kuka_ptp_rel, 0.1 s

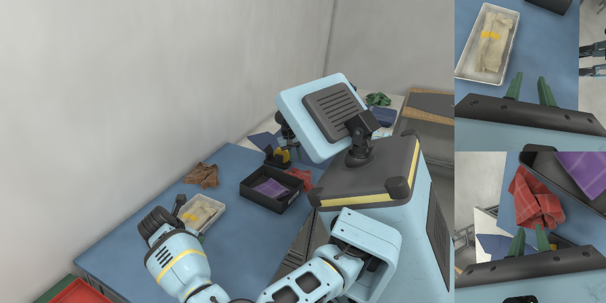R joints 137 57 -100 112 109 -107 -70, 412 -313 102, -29 -14 -95, 76 57 -32, 22. L joints 126 74 -86 97 130 -83 -66, 479 340 140, -1 -64 -77, -100 0 0, 32. Torso joints 362. Base. Camera 37 838 821, 47 -72 -50, -84 -54 -1

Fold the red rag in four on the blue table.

R: PTP_REL {A1 -0.23, A2 -0.85, A3 -0.38, A4 -1.44, A5 1.36, A6 -0.16, A7 3.71}
